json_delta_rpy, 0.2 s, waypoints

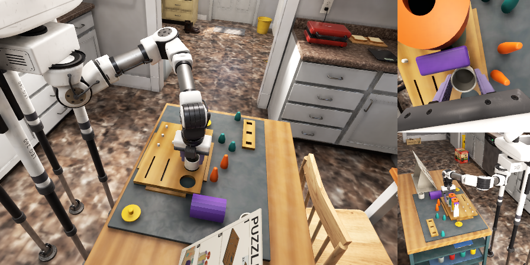R 670 -65 65, 0 21 -98, 100 0 0, 50. Base. Camera 748 -619 672, -9 75 -66, 98 17 7

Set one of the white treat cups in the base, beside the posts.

{"arm": {"position": {"x": 0.2, "y": 0.0, "z": -3.9}, "grip": 0.37}}
